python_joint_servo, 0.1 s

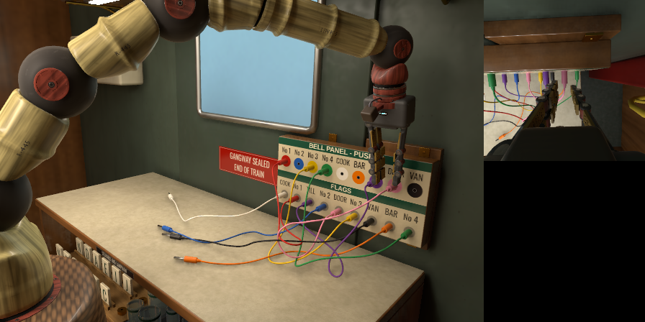R joints 12 35 12 56 7 67 -33, 806 -130 247, 19 7 -98, 34 -94 0, 28. Torso joints 190. Base. Camera 156 -710 486, 43 87 -25, 90 -44 1
arm.servo_j([0.205, 0.602, 0.216, 0.980, 0.117, 1.168, -0.583])
arm.gripper.move(0.028)
torso.move(0.190)
base.move(0.000, 0.000, 0.000)

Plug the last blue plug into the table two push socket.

arm.servo_j([0.207, 0.488, 0.252, 1.089, 0.141, 1.146, -0.665])
